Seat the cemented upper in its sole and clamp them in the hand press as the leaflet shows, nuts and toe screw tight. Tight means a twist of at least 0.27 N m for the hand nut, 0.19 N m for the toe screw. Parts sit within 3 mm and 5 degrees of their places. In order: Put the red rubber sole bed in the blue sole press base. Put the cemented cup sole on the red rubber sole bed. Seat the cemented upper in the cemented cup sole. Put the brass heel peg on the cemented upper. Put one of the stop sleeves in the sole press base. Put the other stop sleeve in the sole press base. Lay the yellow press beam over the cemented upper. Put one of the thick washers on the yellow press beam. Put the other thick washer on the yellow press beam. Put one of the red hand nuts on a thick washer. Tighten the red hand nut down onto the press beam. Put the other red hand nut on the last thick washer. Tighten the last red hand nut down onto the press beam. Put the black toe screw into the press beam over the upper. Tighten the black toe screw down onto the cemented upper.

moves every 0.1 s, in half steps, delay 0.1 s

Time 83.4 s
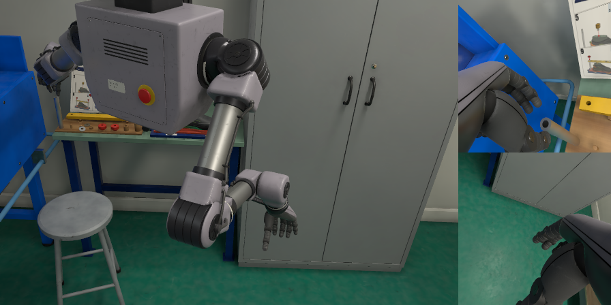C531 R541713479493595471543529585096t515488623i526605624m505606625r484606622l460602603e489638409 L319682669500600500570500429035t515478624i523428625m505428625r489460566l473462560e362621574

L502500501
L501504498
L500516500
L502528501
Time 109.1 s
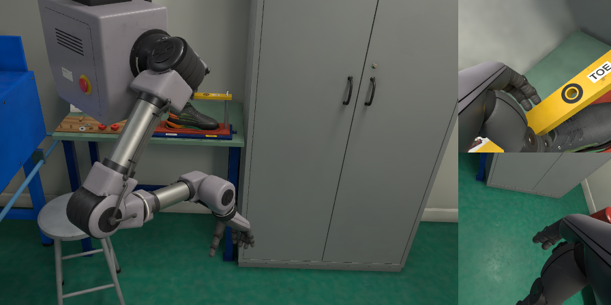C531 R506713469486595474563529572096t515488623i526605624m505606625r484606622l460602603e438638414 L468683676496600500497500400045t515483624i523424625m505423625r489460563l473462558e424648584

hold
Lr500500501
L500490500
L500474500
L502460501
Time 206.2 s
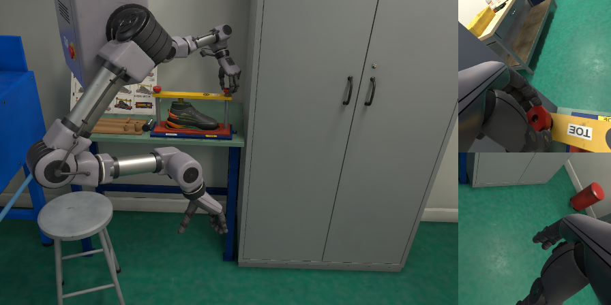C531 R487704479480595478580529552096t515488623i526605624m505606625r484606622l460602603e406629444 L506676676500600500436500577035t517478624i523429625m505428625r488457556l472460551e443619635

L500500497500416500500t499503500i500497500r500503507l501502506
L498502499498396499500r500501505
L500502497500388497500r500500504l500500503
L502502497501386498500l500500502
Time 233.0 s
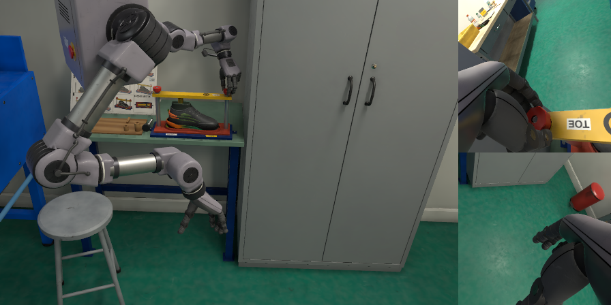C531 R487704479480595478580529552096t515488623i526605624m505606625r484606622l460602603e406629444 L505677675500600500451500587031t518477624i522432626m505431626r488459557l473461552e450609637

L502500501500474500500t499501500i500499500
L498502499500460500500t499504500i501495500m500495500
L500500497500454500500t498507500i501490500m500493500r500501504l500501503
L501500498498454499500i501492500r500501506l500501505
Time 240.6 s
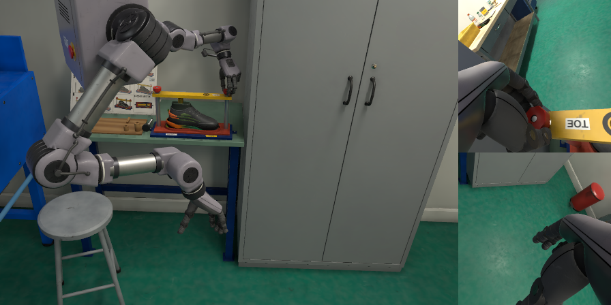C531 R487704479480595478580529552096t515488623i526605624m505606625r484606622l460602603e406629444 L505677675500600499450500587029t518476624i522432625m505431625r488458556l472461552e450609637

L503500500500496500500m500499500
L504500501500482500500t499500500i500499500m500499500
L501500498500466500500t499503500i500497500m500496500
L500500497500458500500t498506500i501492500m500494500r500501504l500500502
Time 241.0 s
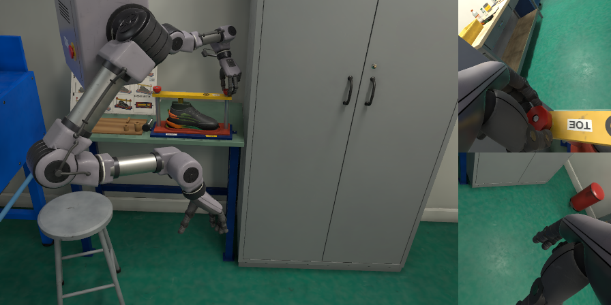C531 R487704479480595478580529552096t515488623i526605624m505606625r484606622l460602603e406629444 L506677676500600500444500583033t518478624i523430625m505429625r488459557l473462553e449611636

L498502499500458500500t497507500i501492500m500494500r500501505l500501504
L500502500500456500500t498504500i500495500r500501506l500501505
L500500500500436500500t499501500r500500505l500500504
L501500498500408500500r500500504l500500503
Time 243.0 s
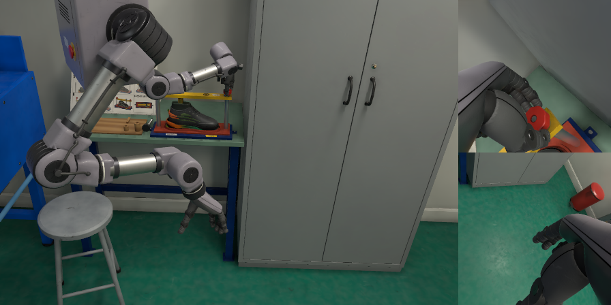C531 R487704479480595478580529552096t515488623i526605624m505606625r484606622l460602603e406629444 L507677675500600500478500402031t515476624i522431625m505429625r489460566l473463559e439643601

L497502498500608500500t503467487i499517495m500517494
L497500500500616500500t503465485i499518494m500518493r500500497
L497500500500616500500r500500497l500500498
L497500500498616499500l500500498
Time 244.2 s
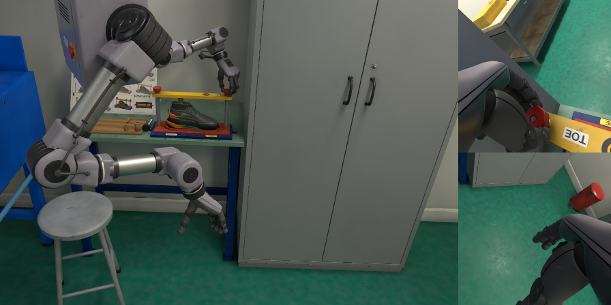C531 R486704479480595478580529552096t515488623i526605624m505606625r484606622l460602603e406629444 L505677675500600500430500571027t517474624i522433625m505431624r488459557l473461552e438624634

L506500502500544500500t500474491i499513496m500512496
L506498499500530500500t500492498i500504499m500504499
Lt500501500i500500499m500499500r500501501l500501501
Li500499500
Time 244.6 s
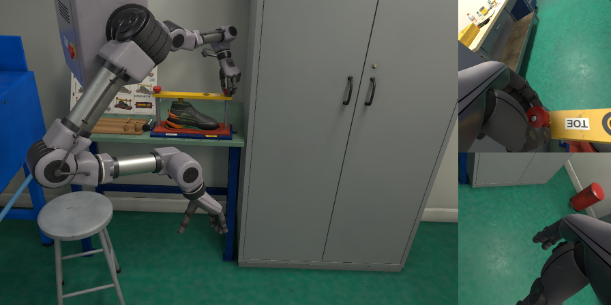C531 R486704479480595478580529552096t515488623i526605624m505606625r484606622l460602603e406629444 L505677675500600499450500586028t518474624i522433625m505431625r488458556l472460551e450609637

L503500500500502500500t499500500m500499500
Lt499500500i500499500m500499500
L503498500500498500500t499502500i500497500m500496500
L503500500500484500500t498507499i501492500m500493500r500500503l500501502
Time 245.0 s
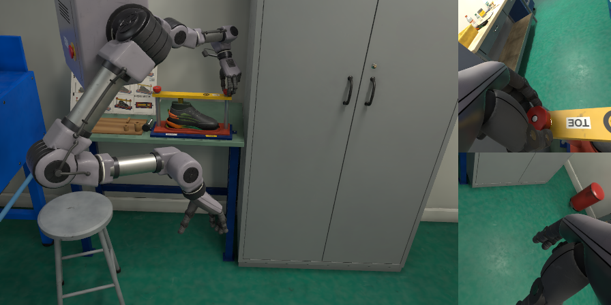C531 R487704479480595478580529552096t515488623i526605624m505606625r484606622l460602603e406629444 L506677675500600500451500587033t518478624i522431625m505430624r488459557l473461552e452606637

L501500498500470500500t497508500i501492501m500493501r500501505l500501504
L498502499500460500500t496507500i500495501r500501506l500501505
L498500499500460500500t498502500i500499500m500499500r500501505l500500505
L500500500500460500500t500499500r500500504
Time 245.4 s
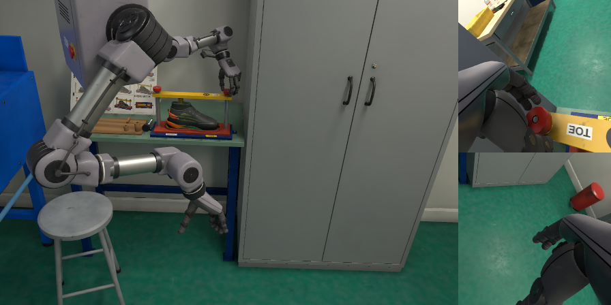C531 R487704479480595478580529552096t515488623i526605624m505606625r484606622l460602603e406629444 L506677675500600500434500575048t515486624i523423626m505422625r489460563l473463557e444618635

L500500500500446500500m500501500
L498502499500418500500
L500502497500396500500t500499500
L501502496500386497500
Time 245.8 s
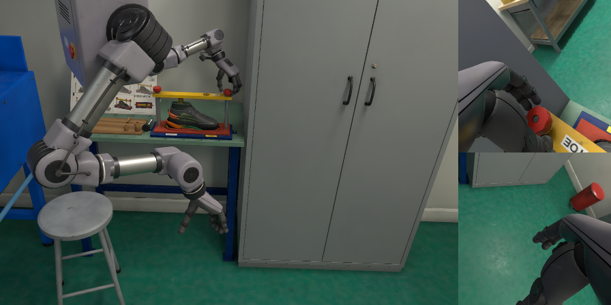C531 R487704479480595478580529552096t515488623i526605624m505606625r484606622l460602603e406629444 L506677675499600500407499537046t515484624i523423625m505423625r489460566l473462559e432631631

L504500498500386497500
L503502500501386498500
L504502501503384500500
L503502500502382501500
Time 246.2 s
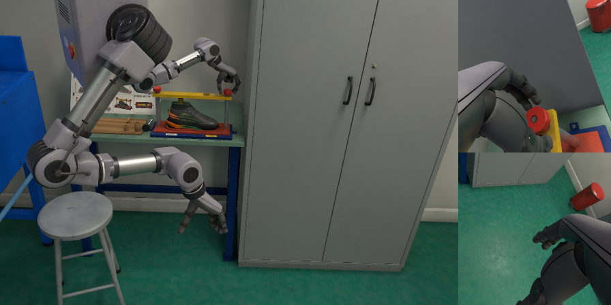C531 R487704479480595478580529552096t515488623i526605624m505606625r484606622l460602603e406629444 L506677675500600499409500458046t515484624i523423625m505423625r489460566l473462559e424643617

L502500501502384501500t500497500i500503500m500503500
L503500502502386501500t500496500i500505500m500505500
L503500500503408502500t500496500m500505500
L503498500503448502500t500496500i500504500m500505500
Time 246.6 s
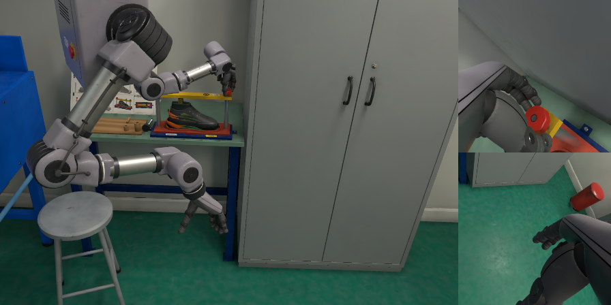C531 R487704479480595478580529552096t515488623i526605624m505606625r484606622l460602603e406629444 L506677675502600499467499405039t515481624i523427625m505427625r489460566l473462559e434645603

L502500501502484504500t500497500i500504500m500505500
L500502500500498503500t500497500i500504500m500500499
Lt500497500i500504500m500499500
Lt500496500i500504500
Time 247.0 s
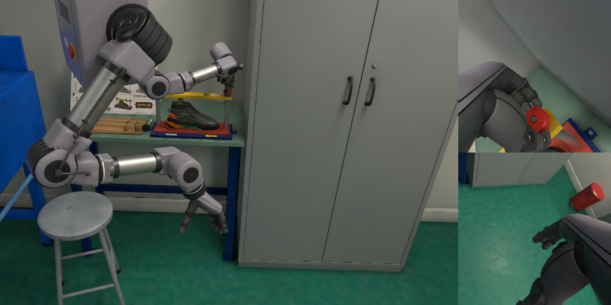C531 R487704479480595478580529552096t515488623i526605624m505606625r484606622l460602603e406629444 L507677675501600500481500402033t515478624i522431625m505429625r489460566l473462559e439643601

L498500499499516502500i500499500
L498502499499550502500i500503499m500502499
L498502499500580500500t501482495i499511497m500510497r500500498l500500499
L497500500500592500500t502469489i499518495m500517494r500500497l500500497
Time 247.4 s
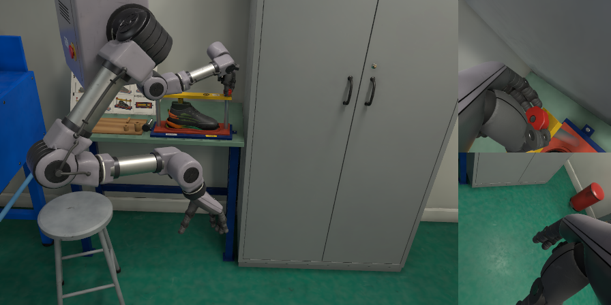C531 R487704479480595478580529552096t515488623i526605624m505606625r484606622l460602603e406629444 L507677675500600500460500408031t516476624i522431625m505428625r489460566l473462559e436644602

L497500500500596500500t503463485i498520494m500518493
L497498500501596498500i498520493m500518493r500500497
L497498500500596497500m500518493r500500497l500500498
L498498503498596499500t502463484l500500498
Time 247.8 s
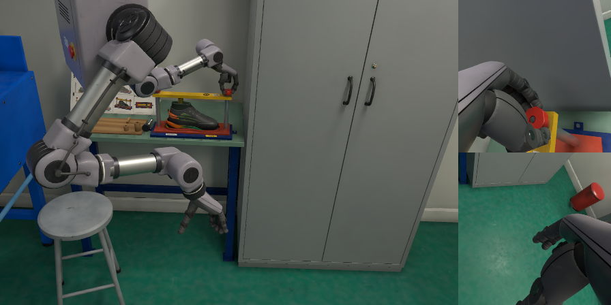C531 R487704479480595478580529552096t515488623i526605624m505606625r484606622l460602603e406629444 L506677675500600500412500452027t517474624i522433625m505430625r489460562l473462556e426645611

L499498502498578499500r500500497l500500498
L500498503500544497500l500499498
hold
Lt497464484i498520493r500499498l500499498
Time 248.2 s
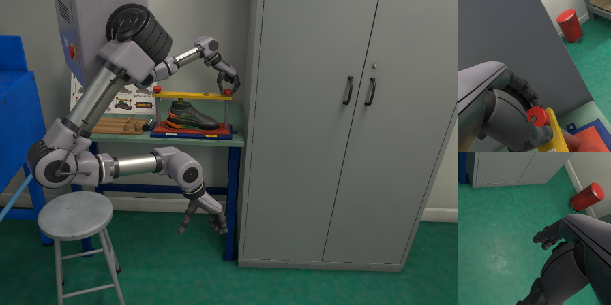C531 R487704479480595478580529552096t515488623i526605624m505606625r484606622l460602603e406629444 L506677675500600500400500493027t520474624i522433625m505431625r489460559l473462554e423641622

L502498501500502500500
L502498501500516500500
L500498500500548500500t496464484r500499499l500499499
L500498500500560500500
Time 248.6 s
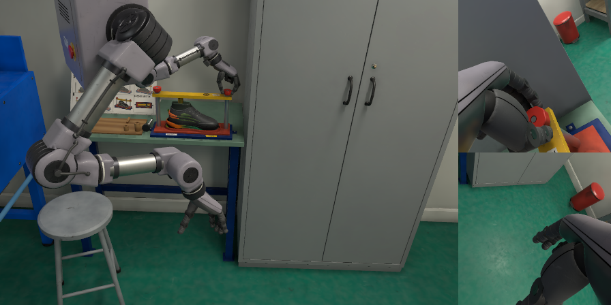C531 R487704478480595478580529552096t515488623i526605624m505606625r484606622l460602603e406629444 L506677675500600500400500496027t520474624i522433625m505431625r488459557l473461552e423640622

L502498501500540500500t495464484r500499499
Lt495464485i499516495r500499499l500499499
L503496510501504498500
hold
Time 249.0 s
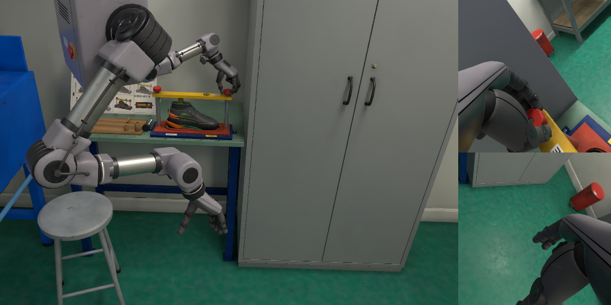C531 R486704478480595478580529552096t515488623i526605624m505606625r484606622l460602603e406629444 L505677674500600499403500523023t519473623i522437624m505431625r488458556l472460551e426636627

hold
Lt497480494i500508498m500510497
Lt500498500i500501500m500501500
Lt500501500i500499500m500499500
hold
L502498507t498499499i500499499
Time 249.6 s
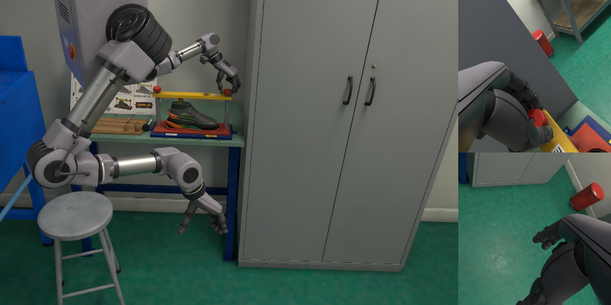C531 R487704478480595478580529552096t515488623i526605624m505606625r484606622l460602603e406629444 L506677674500600499403500524027t521475624i522436625m505431625r488457556l472459551e426636627

Lt498500500m500499500
Lt497503500i500496500m500496500
Lt495508500i501490501m500492500r500502504l500502504
Lt493509500i501487501m500492501r500501505l500501504
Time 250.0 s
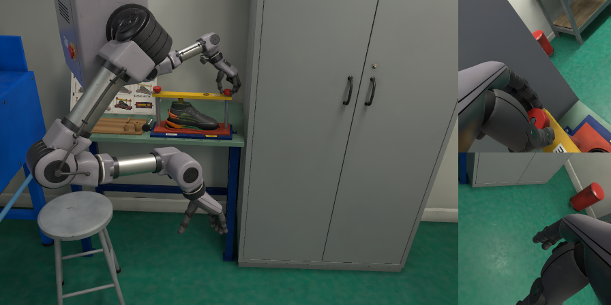C531 R487704479480595478580529552096t515488623i526605624m505606625r484606622l460602603e406629444 L506677675500600500403500524032t521478624i522433624m505429625r488457556l472459551e426636627

Lt495506500i501491500m500495500r500501505l500501504
Lt498501500i500497500m500499500r500501506l500501505
Li500501500m500501500r500501505
Lr500501504l500501504
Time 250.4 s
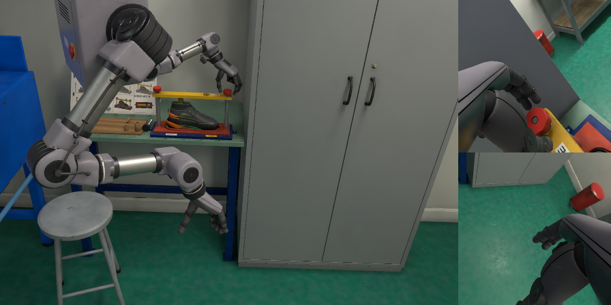C531 R487704479480595478580529552096t515488623i526605624m505606625r484606622l460602603e406629444 L506677675500600500403500524049t514485624i523422625m505422625r489459562l473461556e426636627

hold
Lr500500501
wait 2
L500502500500466500500
L500502500500430500500
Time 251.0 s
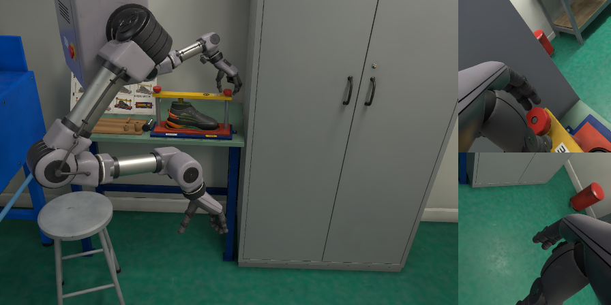C531 R487704479480595478580529552096t515488623i526605624m505606625r484606622l460602603e406629444 L506677675500600500403500524046t515484624i523423625m505423625r489460566l473462559e426636627

L500502497500412500500
L502500497500412500500t500499500i500502500m500502500
L504498501500412500500t500496500i500505500m500505500
L503500500500416500500m500505500
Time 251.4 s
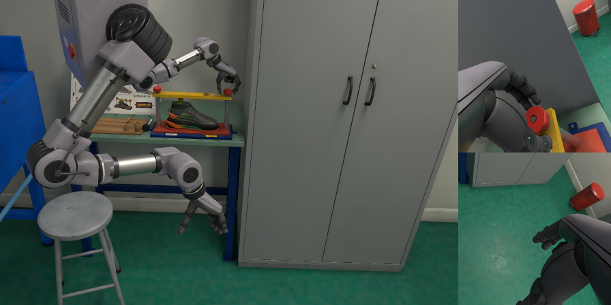C531 R487704479480595478580529552096t515488623i526605624m505606625r484606622l460602603e406629444 L506677675500600499404500471046t515484624i523423625m505423625r489460566l473462559e423643617

L501500498503446500500t500496500i500505500m500505500
L501500498503478500500t500496500i500505500m500505500
L499500502502496501500i500505500m500505500
L499500502t500496500i500505500m500500499
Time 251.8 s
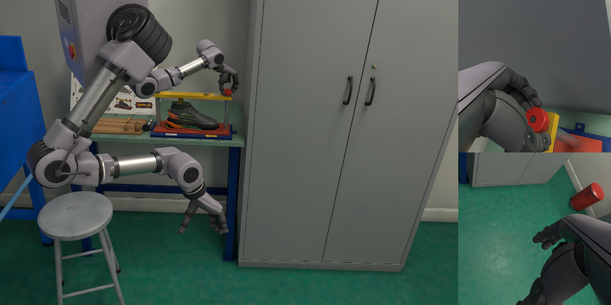C531 R487704479480595478580529552096t515488623i526605624m505606625r484606622l460602603e406629444 L506677675501600500423500437035t515479624i523429625m505428626r489460566l473462559e427646609

L500500500t500501500i500501500m500502499
L500500500500508500500t501486497i500506498m500508497r500500499l500500499
L497502500500546500500t503473492i499513496m500515495r500500497l500500497
L497500500500578500500t503473492i499513496
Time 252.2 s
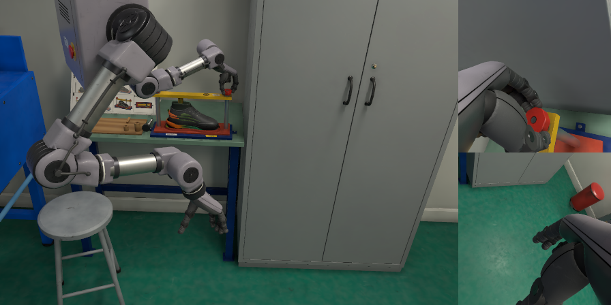C531 R487704479480595478580529552096t515488623i526605624m505606625r484606622l460602603e406629444 L507677675500600500422500438032t515478624i522432625m505430625r489460566l473462559e427645609

L497498500500566500500t502473491i499512496m500514495r500500497
Lt499471490i499514496m500516494r500500497l500500498
Lt497469488i499516495m500517493l500500498
L500498503t497467487i499517495m500518493r500500497l500500498
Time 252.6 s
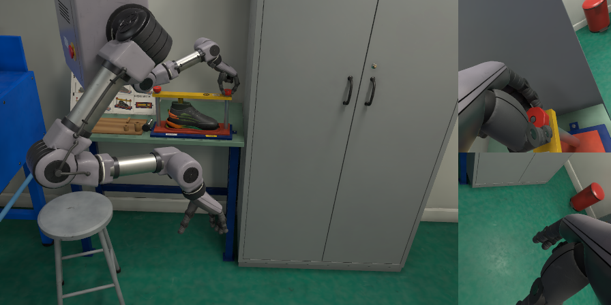C531 R487704479480595478580529552096t515488623i526605624m505606625r484606622l460602603e406629444 L506677675500600500404500471025t520473624i522434624m505432625r489460562l473462556e424643617

L500498503501506498500r500499497l500500498
L500498503500522500500l500499498
L499498502500536500500t496467486r500499497l500499498
L500498503500530500500
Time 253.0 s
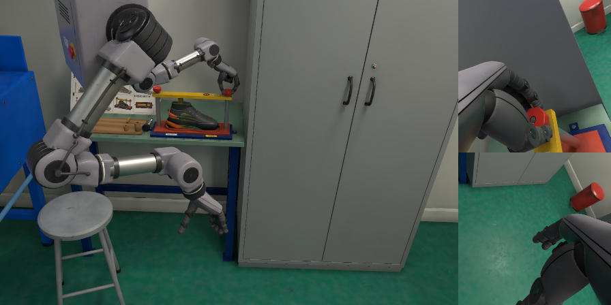C531 R487704478480595478580529552096t515488623i526605624m505606625r484606622l460602603e406629444 L506677675500600500403500476025t520473624i522435625m505432625r488459558l473462554e423642618

Lt494467486i499516494r500499498l500499498
hold
Lt491468486r500499499
Lt496476491i499512496m500513495r500499500
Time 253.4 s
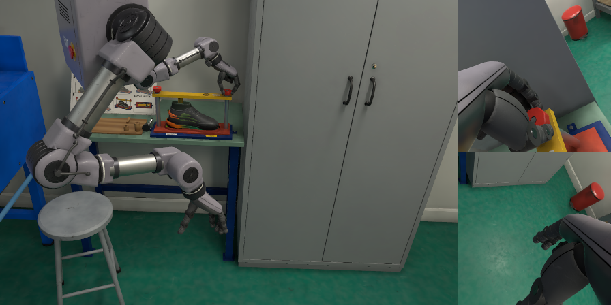C531 R487704478480595478580529552096t515488623i526605624m505606625r484606622l460602603e406629444 L506677675500600500401500488024t522473624i522435625m505433625r488457556l472460551e423641621

Lt497491498i500504499m500505499r500500501
Lt500501500i500499500m500499500r500501500l500500501
Lr500501500
L499500502t499501500i500499500
Lm500499500
Lt499502500i500498500m500497500
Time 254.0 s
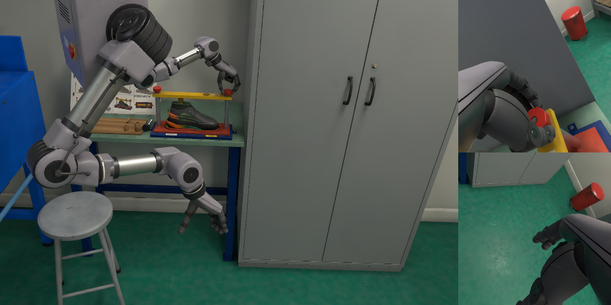C531 R487704479480595478580529552096t515488623i526605624m505606625r484606622l460602603e406629444 L506677675500600500401500489029t523475624i522432625m505431625r488458556l472460552e423641621

Lt496507500i501493500m500493500r500501503l500501502
Lt493510500i501489500m500491500r500501505l500501504
Lt494507500i501493500m500495500r500500507l500501505
Lt496503500r500501506l500501504
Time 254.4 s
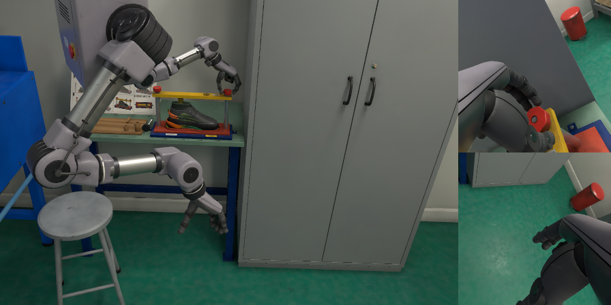C531 R487704479480595478580529552096t515488623i526605624m505606625r484606622l460602603e406629444 L506677675500600500401500489044t518483624i523424625m505423625r488459560l473461555e423641621

Lr500501505l500501503
Ll500501502
Lt499499500
Ll500500501
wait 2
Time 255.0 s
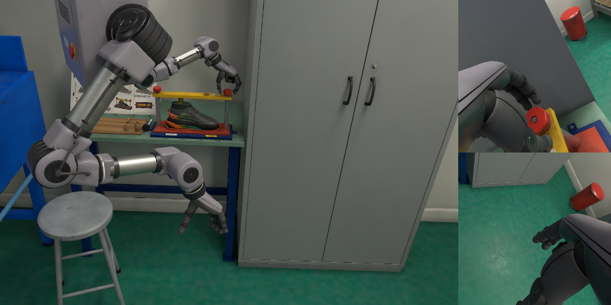C531 R487704479480595478580529552096t515488623i526605624m505606625r484606622l460602603e406629444 L506677675500600500401500489046t515484624i523423625m505423625r489460566l473462559e423641621

L499470502
L494442505t500499500i500501500m500502500
L475436526502504504500t500495500i500504500m500505500
L452454547501506508500t500492500i499508500m500508500
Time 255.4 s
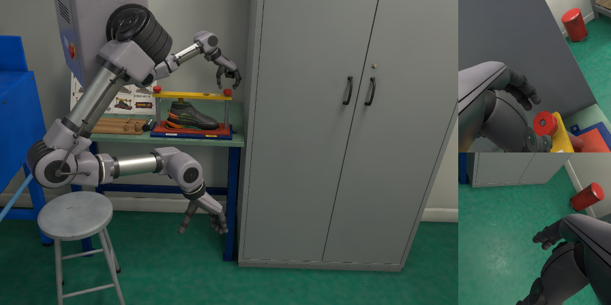C531 R487704479480595478580529552096t515488623i526605624m505606625r484606622l460602603e406629444 L505670676500600500401500489045t515483624i523423625m505424625r489460566l473462559e423640622

L433476562498512509500t500489500i499510500m500510500
L422496564497516508500t500498500i500501500m500502500
L414520558492518504500t501486497i500506499m500507498r500500499l500500499
L411540548487518500500t500501500i500501500m500502500r500500501l500500501
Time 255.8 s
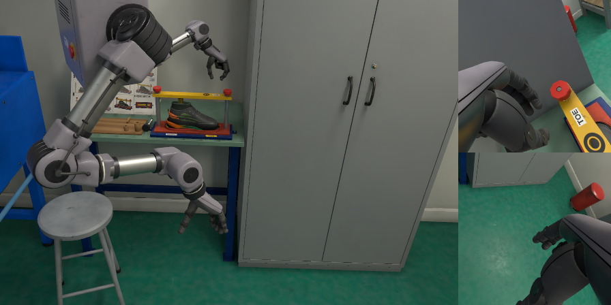C531 R487704479480596478580529552096t515488623i526605624m505606625r484606622l460602603e406629444 L491666688494600500400494499029t515475624i522431625m505431625r489460566l473462559e415634634

L414554538484516495500t500498500i500504500m500504500
L417560530486512489500t500503501i500499500m500499500r500500501l500500501
L414568525487508488500t501486497i500506499m500506498r500500498l500500498
L414572521491502486500t500501501i500500501m500501501r500500499l500500499
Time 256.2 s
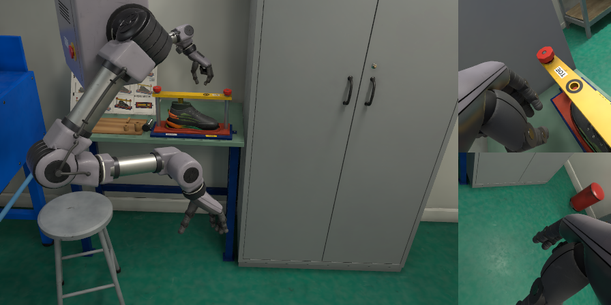C531 R487704479480596478580529552096t515488623i526605624m505606625r484606622l460602603e406629444 L474677695498599490400499510022t515472624i522434625m505435625r489460566l473462560e401629642

L415572516494498485500t500501501i500499501m500499501
L413572512497494488500t501493498i500505499m500504499r500500499l500500499
L411568508500492490500t500502501i500501500m500499500r500500501l500500501
L411564505503490492500
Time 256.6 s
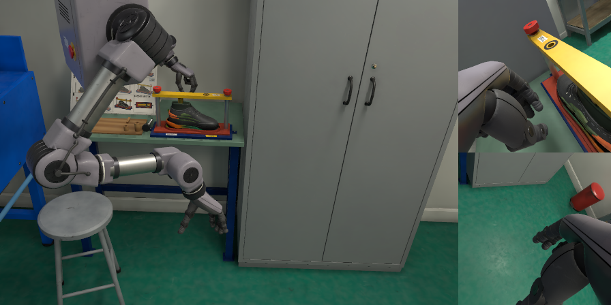C531 R487704479480595478580529552096t515488623i526605624m505606625r484606622l460602603e406629444 L456692698507599486401509508012t516465623i522437625m505438624r489460565l473462558e389626643

L409562501505490496500
L406560495507490500500
L411554485510492503500
L408550476511494506500
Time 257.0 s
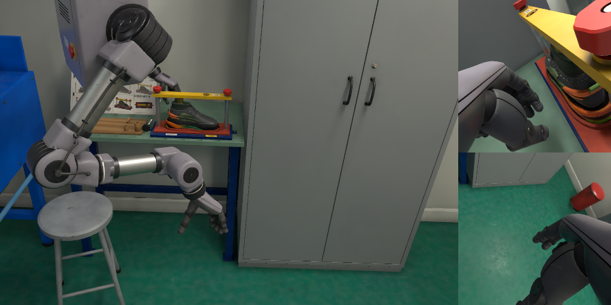C531 R487704479480595478580529552096t515488623i526605624m505606625r484606622l460602603e406629444 L438704698510599491401510501020t515470625i522436625m505436625r489460566l473462560e376624641

L412544461511500508500
L420538447510504510500
L435530426506510512500
L449520419504514511500
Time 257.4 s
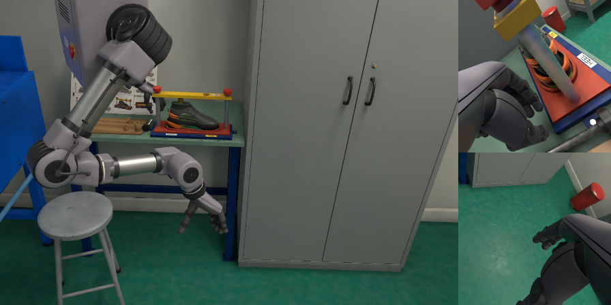C531 R487704479480595478580529552096t515488623i526605624m505606625r484606622l460602603e406629444 L420713689504600499400504502020t515471625i522436625m505436625r489460566l473462560e361620637

L472510441
L490504480500504503500
L501500498
hold
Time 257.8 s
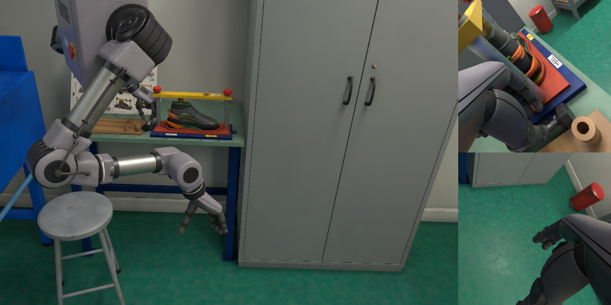C531 R487704479480595478580529552096t515488623i526605624m505606625r484606622l460602603e406629444 L415715680500600500400500508020t515471625i522436625m505436625r489460566l473462560e352616634

hold
L498516503490500500500t500498500i500502500m500501500
L497530508482500501500m500502500
L498536506482500501500
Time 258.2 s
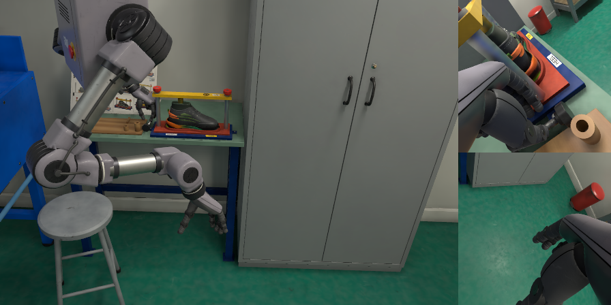C531 R486704479480595478580529552096t515488623i526605624m505606625r484606622l460602603e406629444 L415717680500600496400500508018t515470625i522436625m505436625r489460566l473462560e354617634

L499532502486500502500m500501500
L500526500
L500522500497500500500
L500514500
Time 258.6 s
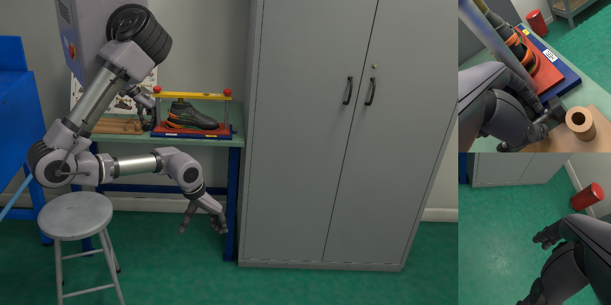C531 R487704479480595478580529552096t515488623i526605624m505606625r484606622l460602603e406629444 L415723680499599488400500508016t515469625i522438625m505438625r489460566l473462560e363625633

hold
Lt500497500i500502500m500501501
Lt500494500i500505500m500504501
Li499505500
